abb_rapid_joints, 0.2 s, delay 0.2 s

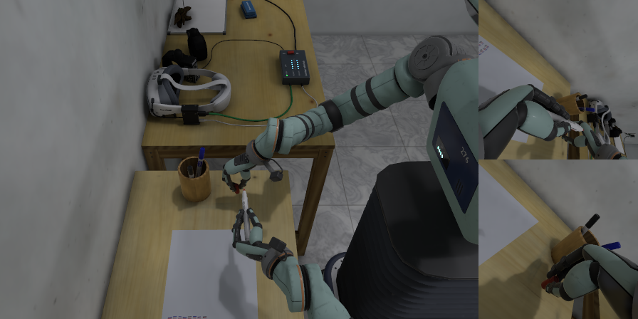R joints 46 22 -29 106 51 -118 88, 551 -101 57, -1 2 -100, 100 -7 -1, 4, tips 11 29 105, 21 45 106, 6 46 105. L joints 45 56 -41 115 67 -28 130, 530 58 170, 6 -100 2, -82 -3 57, 3, tips 13 -30 104, 20 -44 105, 5 -48 106. Torso joints 177. Camera 540 479 843, 0 -65 -76, -100 0 -1
T_ROB_R: MoveAbsJ [46.2,22.3,-29.0,106.4,51.0,-117.8,87.9], vmax, fine, tool0;
T_ROB_R: g_MoveTo 3.7;
T_ROB_R: Set_thumb [11.2,29.4,104.6];
T_ROB_R: Set_index [20.5,45.0,105.7];
T_ROB_R: Set_middle [5.5,46.4,105.3];
T_ROB_L: MoveAbsJ [44.6,56.1,-41.1,115.3,66.8,-28.5,130.5], vmax, fine, tool0;
T_ROB_L: g_MoveTo 3.3;
T_ROB_L: Set_thumb [12.8,-30.3,104.4];
T_ROB_L: Set_index [20.2,-44.4,105.5];
T_ROB_L: Set_middle [5.1,-48.0,105.5];
Set_torso [176.6];

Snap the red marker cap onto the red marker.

T_ROB_R: MoveAbsJ [45.2,20.1,-17.4,108.5,63.3,-120.0,93.2], vmax, fine, tool0;
T_ROB_R: g_MoveTo 0.0;
T_ROB_R: Set_thumb [15.2,42.4,100.6];
T_ROB_R: Set_index [18.4,38.3,103.2];
T_ROB_R: Set_middle [4.6,40.4,102.3];
T_ROB_L: g_MoveTo 0.0;
T_ROB_L: Set_thumb [13.9,-41.7,100.4];
T_ROB_L: Set_index [18.2,-39.5,103.5];
T_ROB_L: Set_middle [4.7,-40.2,101.7];
